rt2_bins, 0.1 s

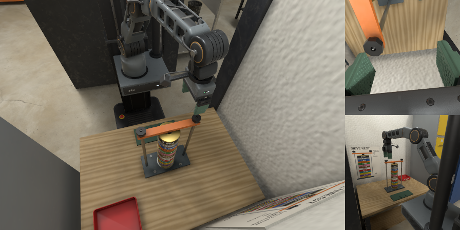R 556 122 402, -1 1 -100, -100 -2 1, 87. Base. Camera 852 -89 807, -52 25 -82, 33 94 8

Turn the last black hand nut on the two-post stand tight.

0 118 129 130 127 129 141 0 128 128 128
